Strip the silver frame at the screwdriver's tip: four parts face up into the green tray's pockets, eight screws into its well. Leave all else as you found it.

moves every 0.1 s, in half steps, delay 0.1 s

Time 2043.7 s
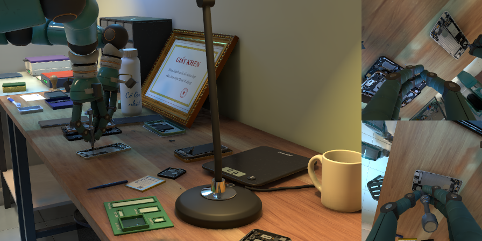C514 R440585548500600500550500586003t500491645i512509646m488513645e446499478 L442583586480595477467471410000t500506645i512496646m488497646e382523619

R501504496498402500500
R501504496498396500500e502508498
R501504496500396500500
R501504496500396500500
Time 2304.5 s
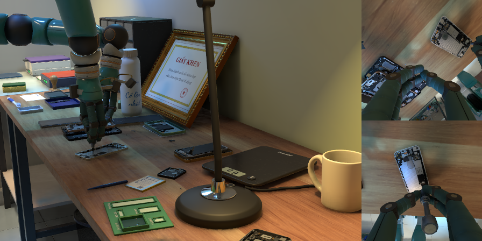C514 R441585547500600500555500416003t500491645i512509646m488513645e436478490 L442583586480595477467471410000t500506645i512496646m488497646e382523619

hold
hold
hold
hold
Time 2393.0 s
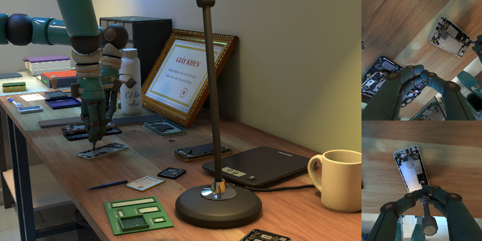C514 R442585547500600499555500416003t500491645i512509646m488513645e437479489 L443583586480595477467471410000t500506645i512496646m488497646e382523619

R500502502
R500504500
R500504500
R500504500
R500504500
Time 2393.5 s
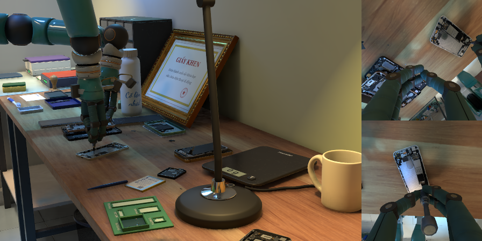C514 R442585547500600500555500416004t500490645i512509646m488513645e437479489 L443583586480595477467471410000t500506645i512496646m488497646e382523619

hold
Rt500517492i500493497m500481492
Rt500519490i500491496m500480490
Rt500521489i500490496m500478490
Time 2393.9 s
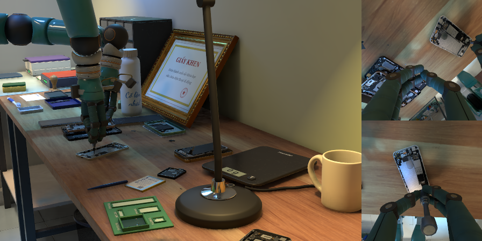C514 R442585547500600500555500416004t500490645i512509646m488513645e437479489 L442583586480595477467471410000t500506645i512496646m488497646e382523619

hold
hold
hold
hold
hold
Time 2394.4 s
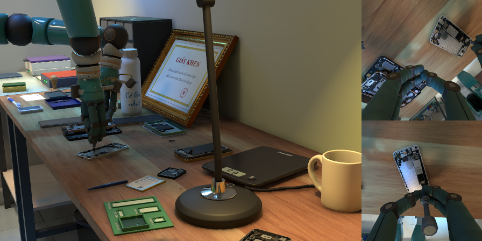C514 R442585547500600500555500416003t500491645i512509646m488513645e437479489 L442583586480595477467471410000t500506645i512496646m488497646e382523619

hold
hold
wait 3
R500498500
R500494500
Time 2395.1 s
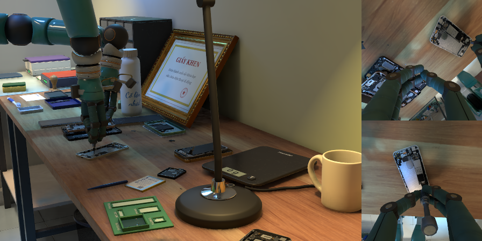C514 R442585547500600499555500416003t500491645i512509646m488513645e437479489 L442583586480595477467471410000t500506645i512496646m488497646e382523619

Rt500518491i500492497m500480491
Rt500514493i500495498m500483492
hold
R500502500
R500504500
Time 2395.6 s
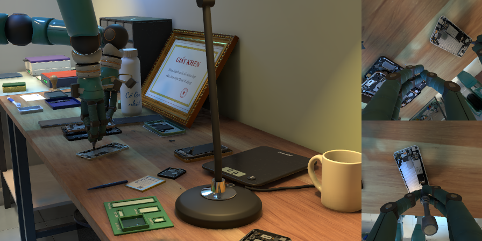C514 R442585547500600500555500416004t500490645i512509646m488513645e437479489 L443583586480595477467471410000t500506645i512496646m488497646e382523619

R500506500
hold
R500504500
Rm500483493
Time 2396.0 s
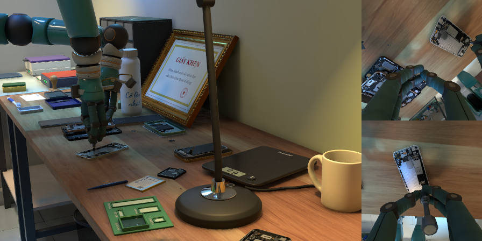C514 R442585547500600500555500416004t500490645i512509646m488513645e437480489 L443583586480595477467471410000t500506645i512496646m488497646e382523619

Rt500515492i500494497m500482492
Rt500518491i500492496m500480491
Rt500520490i500490496m500479491
Rt500521489m500478490
